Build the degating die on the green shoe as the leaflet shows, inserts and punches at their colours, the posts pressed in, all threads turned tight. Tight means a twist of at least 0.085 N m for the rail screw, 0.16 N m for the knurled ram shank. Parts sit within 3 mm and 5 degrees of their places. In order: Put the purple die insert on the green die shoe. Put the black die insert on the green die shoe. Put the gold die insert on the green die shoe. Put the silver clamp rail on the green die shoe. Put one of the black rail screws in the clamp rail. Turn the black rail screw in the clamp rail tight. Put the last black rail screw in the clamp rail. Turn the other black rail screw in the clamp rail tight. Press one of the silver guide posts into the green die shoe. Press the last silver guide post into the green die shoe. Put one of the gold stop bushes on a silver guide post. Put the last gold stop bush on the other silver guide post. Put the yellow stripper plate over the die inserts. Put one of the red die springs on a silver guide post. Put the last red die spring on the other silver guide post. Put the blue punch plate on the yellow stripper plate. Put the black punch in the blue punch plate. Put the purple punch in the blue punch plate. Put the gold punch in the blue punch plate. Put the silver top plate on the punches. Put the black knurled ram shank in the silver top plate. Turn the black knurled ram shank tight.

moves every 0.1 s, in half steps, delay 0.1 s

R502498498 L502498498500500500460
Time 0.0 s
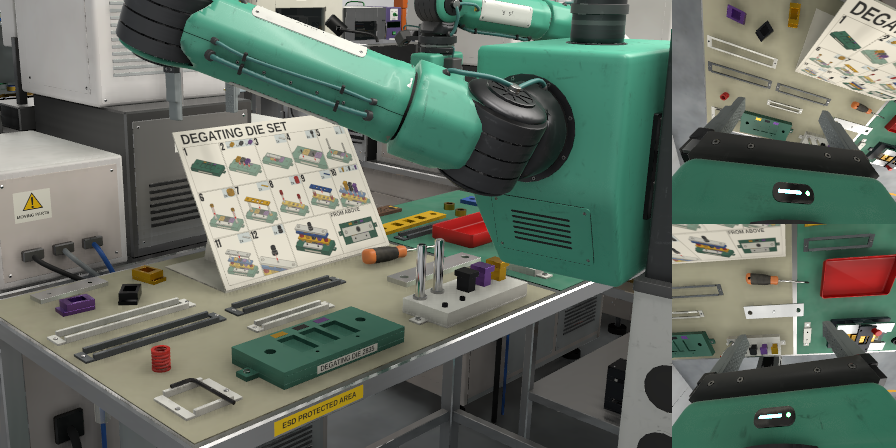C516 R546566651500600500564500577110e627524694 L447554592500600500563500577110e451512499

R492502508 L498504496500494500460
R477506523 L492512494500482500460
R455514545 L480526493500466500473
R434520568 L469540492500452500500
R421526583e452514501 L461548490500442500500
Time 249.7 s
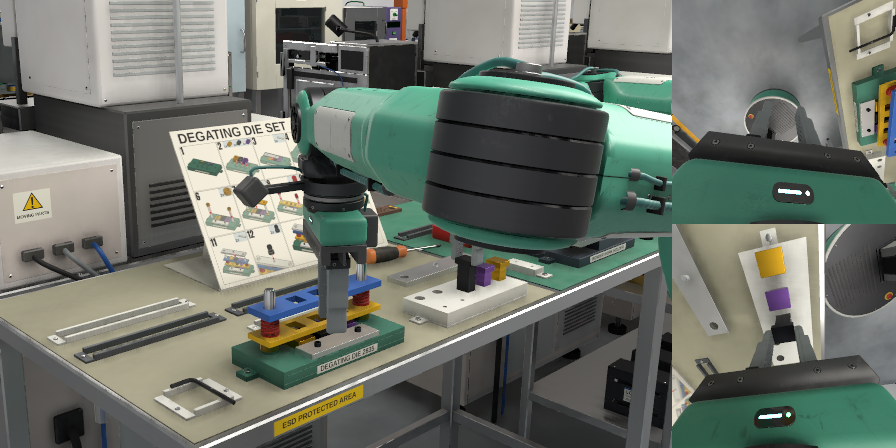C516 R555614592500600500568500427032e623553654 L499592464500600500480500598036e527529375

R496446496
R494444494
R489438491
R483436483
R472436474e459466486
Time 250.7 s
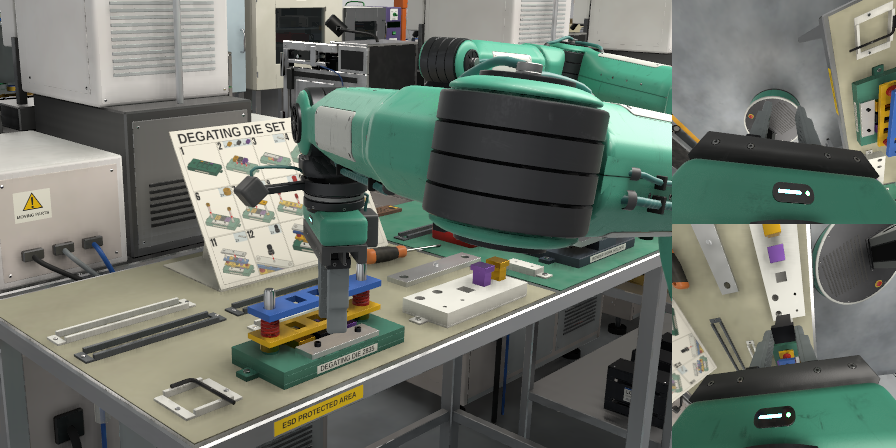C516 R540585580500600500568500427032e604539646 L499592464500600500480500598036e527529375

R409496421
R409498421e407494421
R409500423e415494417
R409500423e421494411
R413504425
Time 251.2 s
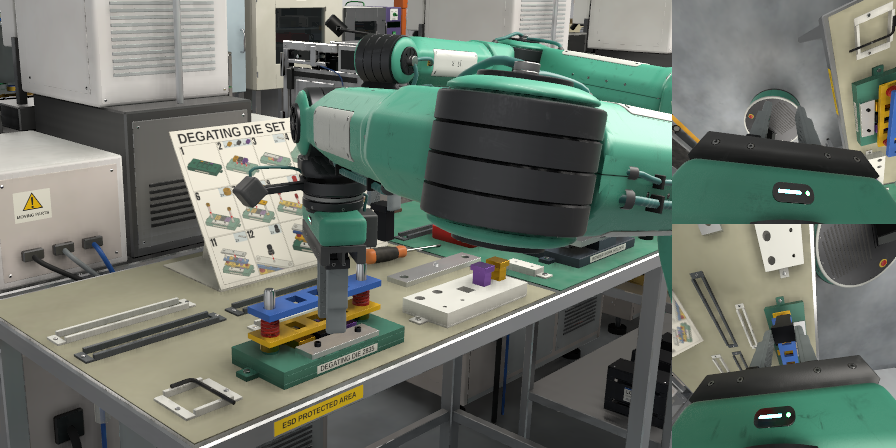C516 R514584559500600500568500427032e578537626 L499592464500600500480500598036e527528375

R416506429
R430520442
R451542459
R473548478
R492538494
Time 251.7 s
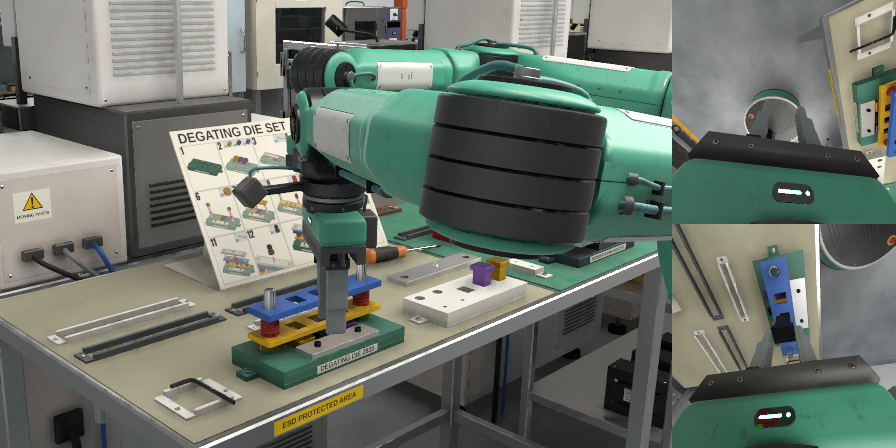C516 R494589542500600500568500427032e562539605 L499592463500600500480500598036e527529375

R502524504
R504514504
R502506502
hold
hold
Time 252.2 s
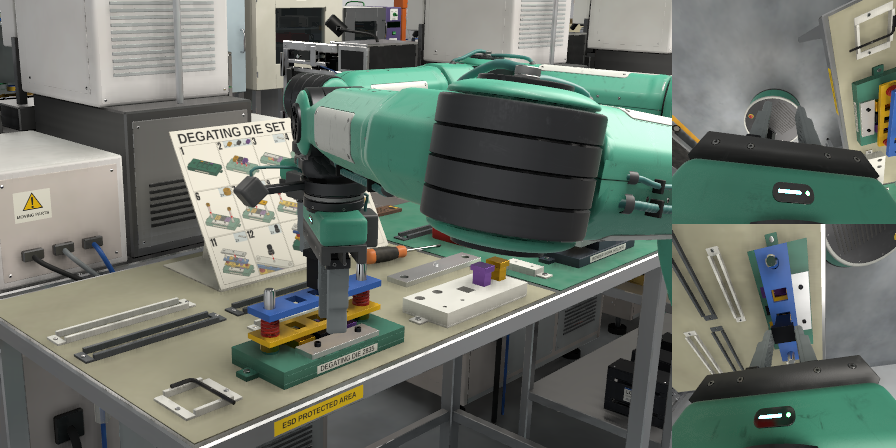C516 R492597541499600500568501427032e561543603 L499592464500600500480500598036e527529375

hold
hold
hold
R504496502
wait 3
R504498502
R504502502
R504508502
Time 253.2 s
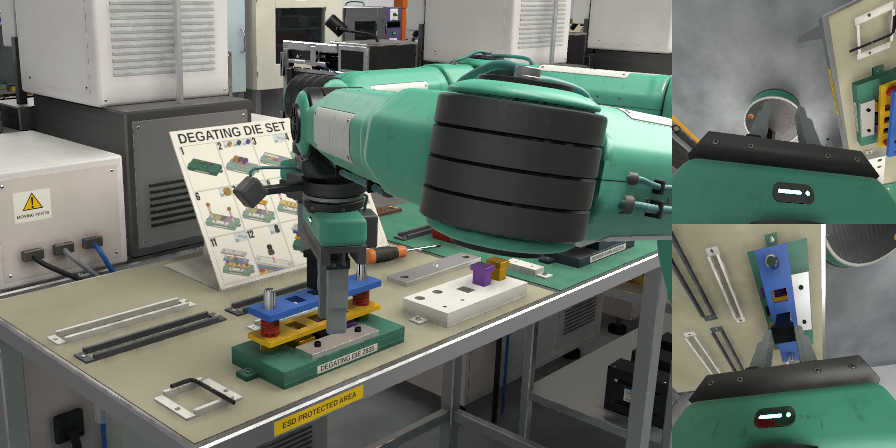C516 R492597541499600500568501427032e561543604 L499592464500600500480500598036e527529375

R504508502
R504508502
R504508502
R504510502
R502508502
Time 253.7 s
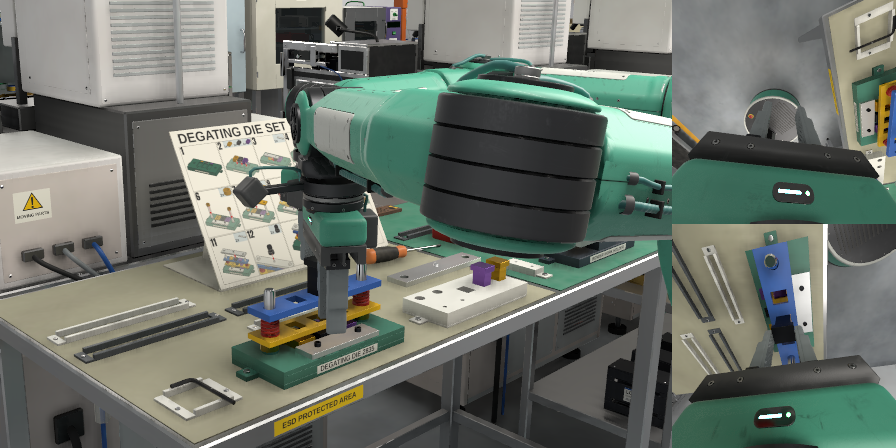C516 R493600541499600500568501427032e561545604 L499592464500600500480500598036e527529375

R504508502
R504508502
R504508502
R504508502
R504508502
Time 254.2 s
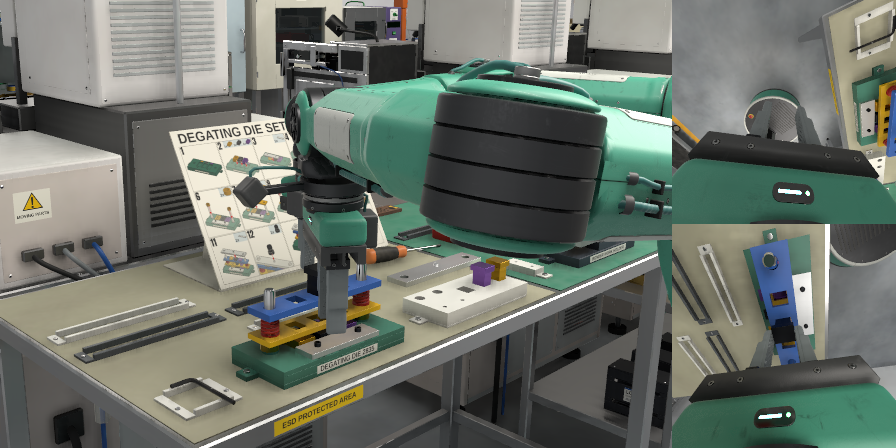C516 R493603541499600500569501427032e561546604 L499592464500600500480500598036e527529375

R502508502
R504508502
R504508502
R504510502
R504510502
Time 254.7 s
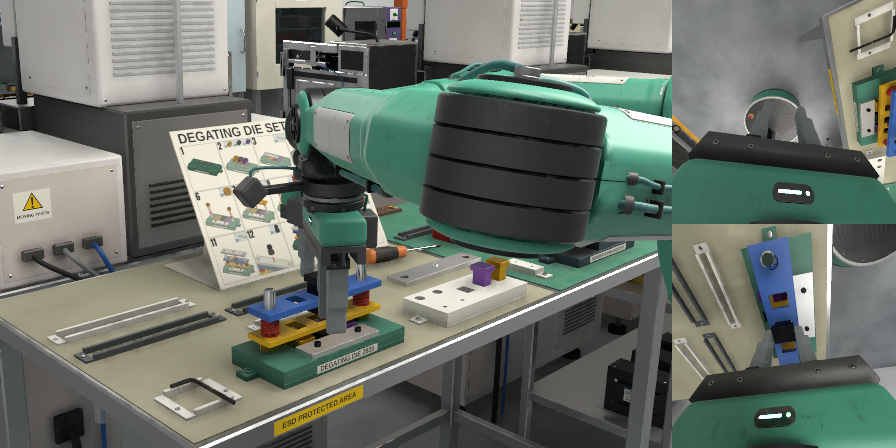C516 R492606541499600500569501427032e561548604 L499592464500600500480500598036e527529375

R504508502
R502506502
R502506502
R504508500
R504506500
